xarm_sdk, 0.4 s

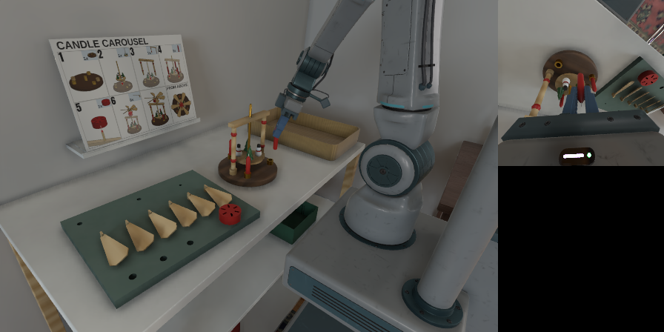R 422 -120 173, 29 19 -94, -55 84 0, 12. Base. Camera -23 599 504, 53 -70 -48, -78 -62 4
arm.set_servo_cartesian([422.0, -119.8, 173.2, 179.9, 20.5, -146.8])
arm.set_gripper_position(96)
base.move(0.0, 0.0, 0.0)

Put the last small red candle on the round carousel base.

arm.set_servo_cartesian([465.9, -165.5, 112.2, 180.0, 20.0, -150.2])
arm.set_gripper_position(3)
